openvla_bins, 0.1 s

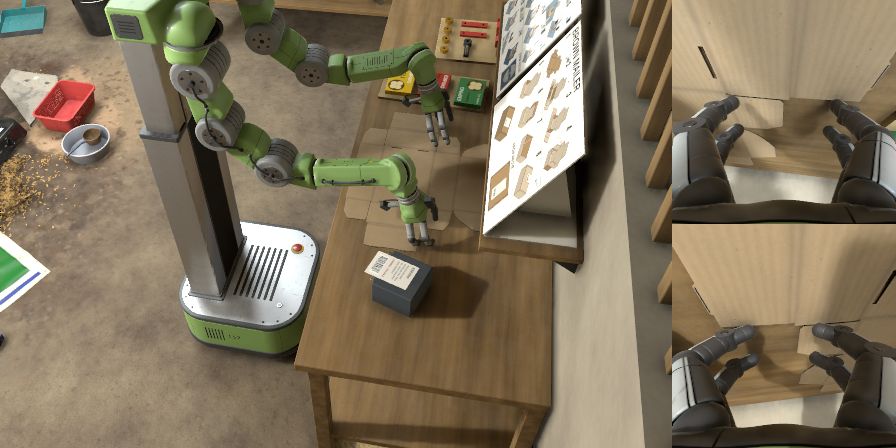R 246 18 1907, 39 58 71, 20 -81 55, 59, tips 19 -37 138, 18 38 139, -18 38 139, -18 -37 139. L 326 -286 2152, 36 72 60, 20 -68 70, 100, tips 18 58 147, 18 -58 147, -18 -58 147, -18 58 147. Base. Camera 2286, -4 -65 -76

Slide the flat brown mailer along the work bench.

117 127 130 128 128 128 121 128 128 129 128 128 128 128 128 128 128 128 128 117 127 130 128 128 128 202 128 128 128 128 128 128 128 128 128 128 128 128 128 128 128
